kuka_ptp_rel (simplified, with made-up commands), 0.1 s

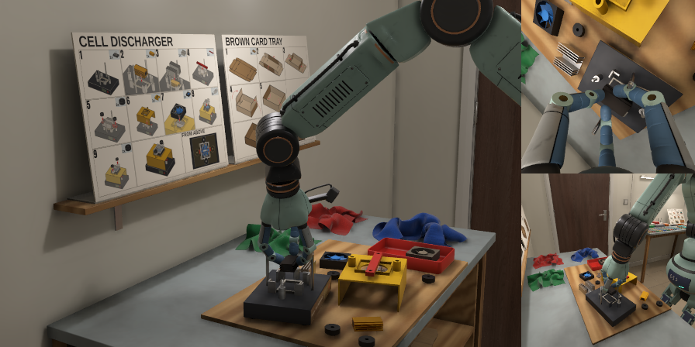R joints -13 33 90 -29 52 -72, 538 32 104, 8 -34 -94, -22 91 -35, 21, tips 0 -14 143, 18 7 146, -21 8 146. Torso joints 262. Base. Camera -24 1043 495, 52 -83 -20, -85 -53 -1

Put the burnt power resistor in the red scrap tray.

PTP_REL {A1 0.36, A2 -1.53, A3 -0.45, A4 0.77, A5 1.83, A6 -0.57}
GRIP(6.6)
